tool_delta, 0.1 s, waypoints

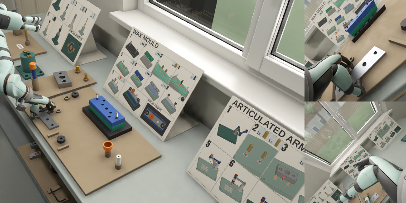R -304 326 783, -8 18 98, 92 40 1, 81, tips 13 -10 103, 18 89 104, 3 90 105. L -345 818 974, 1 100 0, -76 1 -65, 20, tips 13 -16 90, 14 -60 91, 5 -37 61. Camera 827, 5 59 81, 100 -9 0

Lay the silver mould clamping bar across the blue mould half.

R500500500500500500500 L500501500499499500485t501487497i502513496m500500497
